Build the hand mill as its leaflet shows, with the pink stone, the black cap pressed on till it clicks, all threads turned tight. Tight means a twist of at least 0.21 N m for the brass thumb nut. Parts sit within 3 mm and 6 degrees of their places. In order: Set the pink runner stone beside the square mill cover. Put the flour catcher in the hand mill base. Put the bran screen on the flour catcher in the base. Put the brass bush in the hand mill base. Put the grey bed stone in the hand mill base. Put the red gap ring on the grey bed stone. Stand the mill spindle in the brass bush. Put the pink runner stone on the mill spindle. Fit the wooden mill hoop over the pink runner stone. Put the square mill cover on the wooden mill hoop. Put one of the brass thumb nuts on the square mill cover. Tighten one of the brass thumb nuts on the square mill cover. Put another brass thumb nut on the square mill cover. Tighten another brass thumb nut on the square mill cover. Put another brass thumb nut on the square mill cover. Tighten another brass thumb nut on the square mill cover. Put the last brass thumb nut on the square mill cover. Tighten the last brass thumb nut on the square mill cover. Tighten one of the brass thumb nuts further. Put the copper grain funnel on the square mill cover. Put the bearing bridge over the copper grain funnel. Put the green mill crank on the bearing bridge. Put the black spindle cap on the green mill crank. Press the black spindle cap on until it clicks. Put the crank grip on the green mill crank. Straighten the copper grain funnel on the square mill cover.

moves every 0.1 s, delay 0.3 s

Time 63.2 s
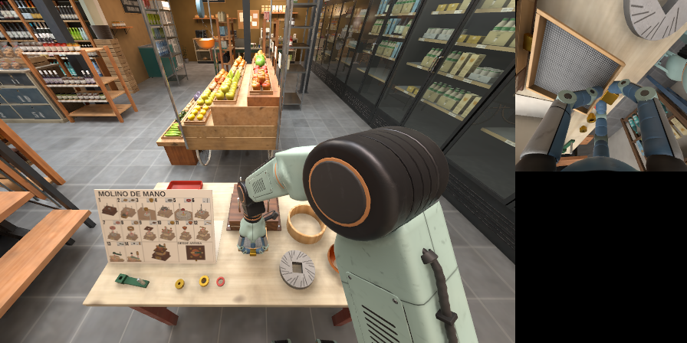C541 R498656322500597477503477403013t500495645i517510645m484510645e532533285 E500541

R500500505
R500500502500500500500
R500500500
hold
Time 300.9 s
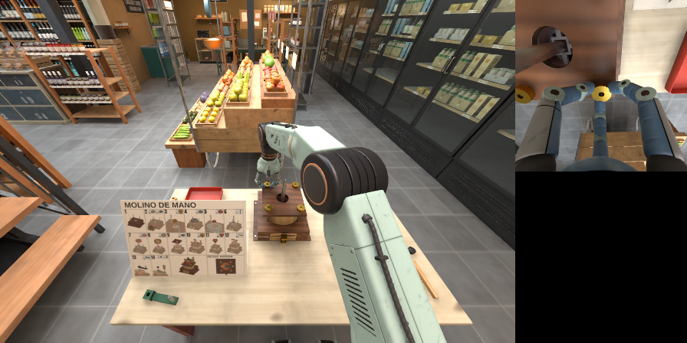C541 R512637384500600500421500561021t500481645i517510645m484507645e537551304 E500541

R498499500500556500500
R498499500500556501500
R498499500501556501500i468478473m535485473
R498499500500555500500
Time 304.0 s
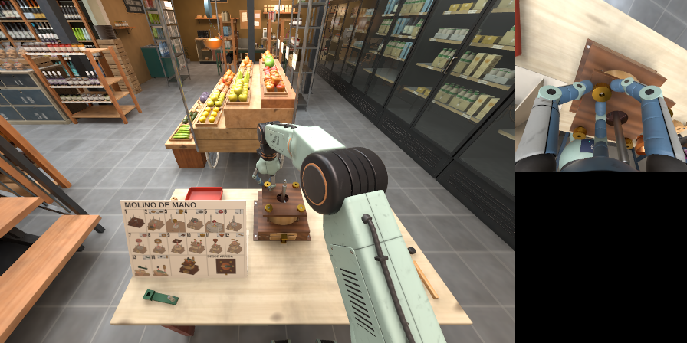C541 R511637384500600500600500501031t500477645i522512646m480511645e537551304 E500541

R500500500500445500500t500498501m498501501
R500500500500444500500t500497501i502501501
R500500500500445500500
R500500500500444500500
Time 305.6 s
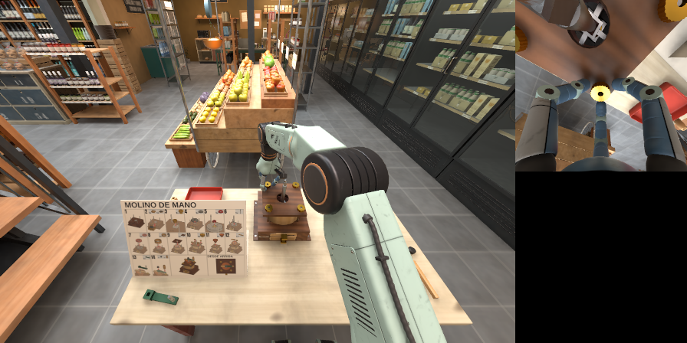C541 R511637384500600500402500478038t500473646i524513647m477513646e537551304 E500541

R500500500500445500500
R500500500500444500500
R500500500500449500500
R500500500500468500500
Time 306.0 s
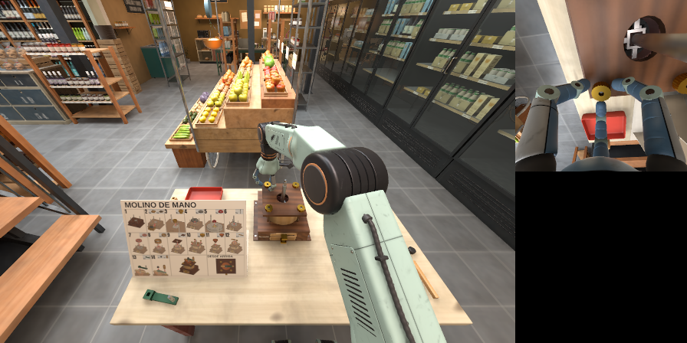C541 R511637384500600500451500413038t500473646i524513647m477513646e537551304 E500541

R500500500500489500500
hold
hold
Rt500504500i495498500m504498500
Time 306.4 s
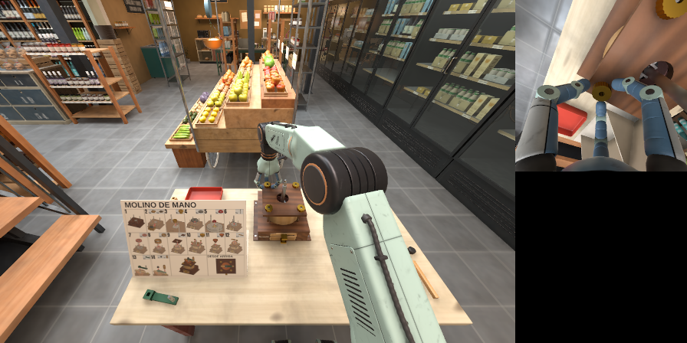C541 R511637384500600499509499400038t500473646i524513647m477513646e537551304 E500541

hold
R500500500500501500500t500505500i495498500
R500500500500505500500t500504500i495497500m504498500
R500500500500523500500t500504500i500499499
R500500500500543500500t500502499i495497498m503498499
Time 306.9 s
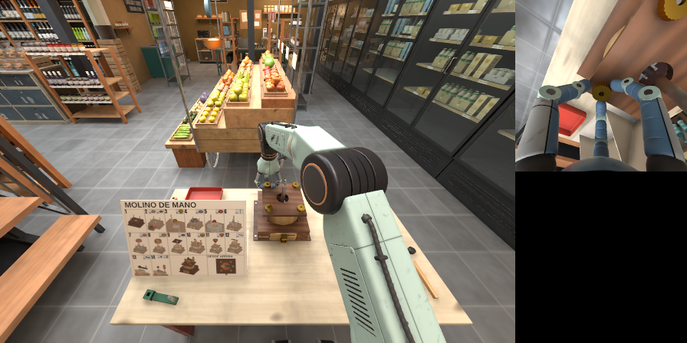C541 R511637384500600499509500400032t500476646i521512647m479512646e537551304 E500541

R500500500500553500500t500512494i482490490m515491491
R500500500500554500500t500522488i471484481m526484482
R500500500500556500500t500527484i466482474m531483476
R500500500500556500500t500527484i466481473m531483476
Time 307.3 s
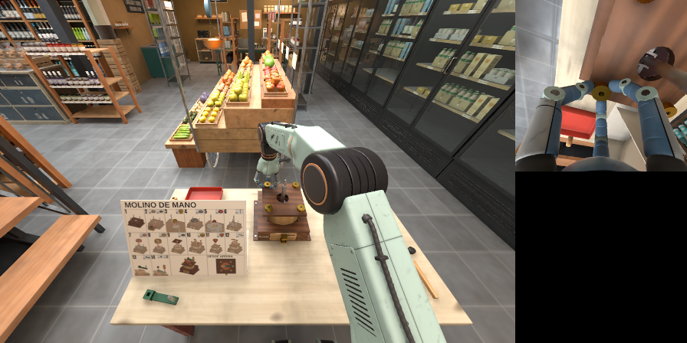C541 R512637384500600500475500403026t500479647i519510647m482511646e537551304 E500541

R500499499500555500500i466481473m531484476
R499499499500554500500t500527484i465480473m532484476
R499499499500556500500t500527483i465480472m533484475
R499499499500556501500
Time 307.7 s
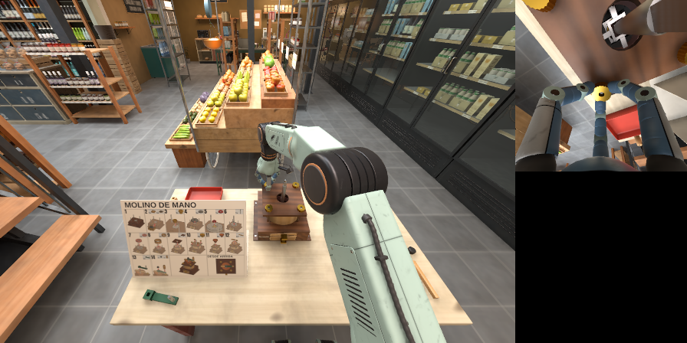C541 R512637384500600500411500454021t500481645i517510645m484508644e537551304 E500541

R499499499500555501500
R499499499500555500500
R498499500500556500500t500528482i465479471m534484473
R498499500500556500500
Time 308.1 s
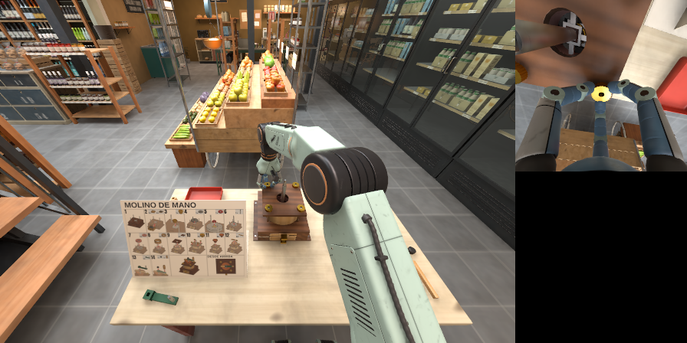C541 R512637384500600500406500535021t500481645i517510645m484508645e537551304 E500541

R498499500500555501500
R498499500500556501500
R498499500500556500500
R498499500500556500500
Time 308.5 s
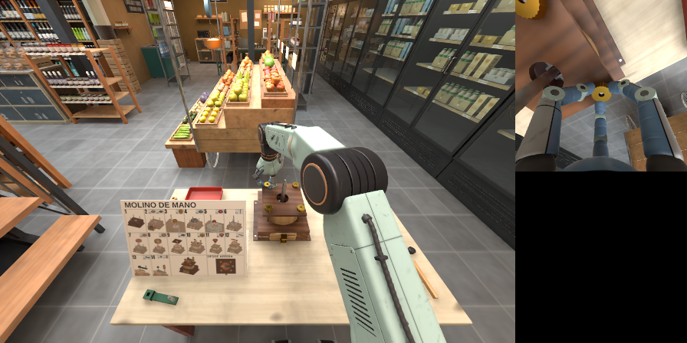C541 R512637384500600500463500593021t500481645i516510645m484508644e537551304 E500541

R498499501501555500500i465478470m535484472
R498499501500555500500
R498499501500555501500
R499499501501555501500
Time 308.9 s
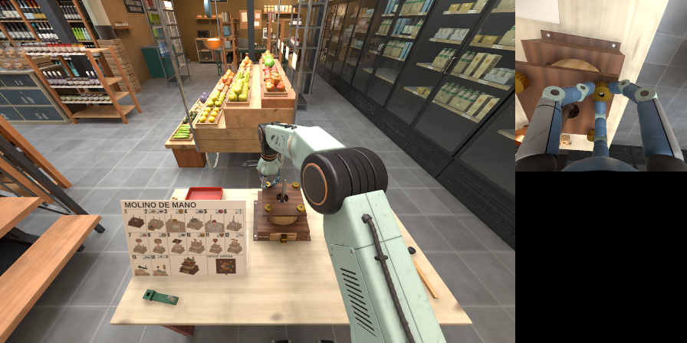C541 R512637384500600499545500589021t500482645i516510645m484508645e537551304 E500541

R499499501501555500500
R499499501500555500500i465477470m535485473
R499499501500555500500
R499499501500555501500
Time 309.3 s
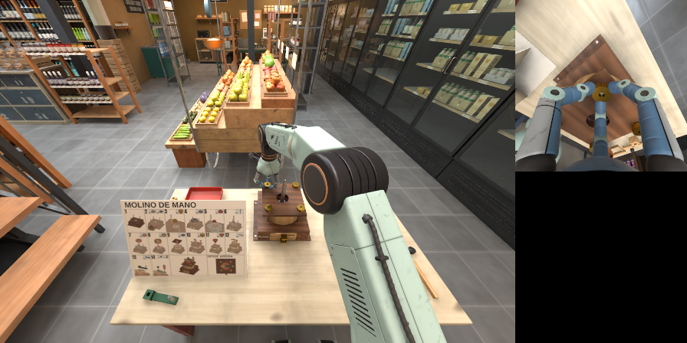C541 R512637384500600500596500527021t500482645i517510645m484508644e537551304 E500541

R500499501500556501500
R500499501500552500500
R500499501500533500500
hold
